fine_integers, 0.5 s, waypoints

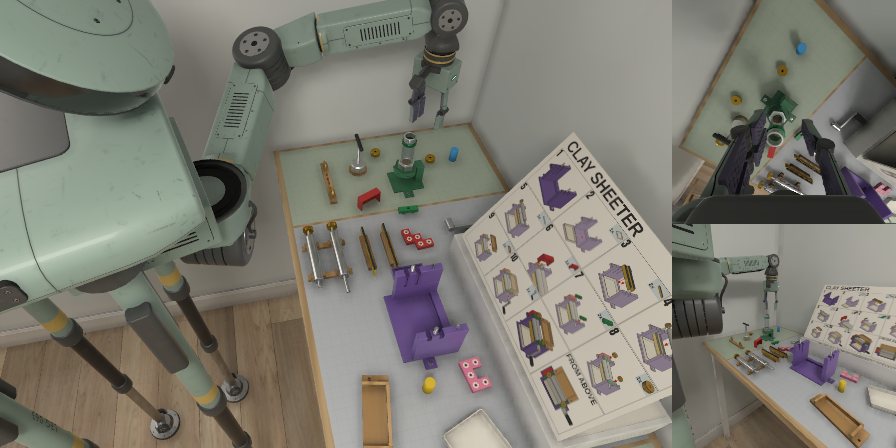R 755 162 194, 0 0 -100, 40 -92 0, 45. Base. Camera 207 -512 877, 26 56 -79, 90 -43 -1
75473,16234,19361,30753,6401,-56,4548,0,0,0

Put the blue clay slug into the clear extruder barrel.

87264,16833,7684,30762,6434,-5,4550,0,1,0
